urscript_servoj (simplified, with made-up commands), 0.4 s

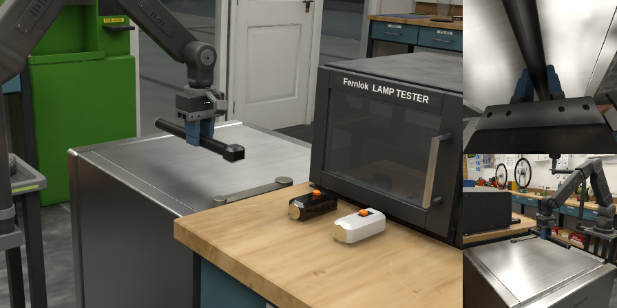R joints 5 33 99 0 48 85, 449 -84 78, 0 0 -100, -100 0 0, 26. Camera -291 -1108 457, 60 74 -31, 78 -62 3
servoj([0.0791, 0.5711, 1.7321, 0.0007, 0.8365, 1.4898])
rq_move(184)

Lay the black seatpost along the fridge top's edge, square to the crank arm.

servoj([0.2103, 0.4045, 2.0447, -0.0029, 0.6955, 1.3621])
rq_move(255)
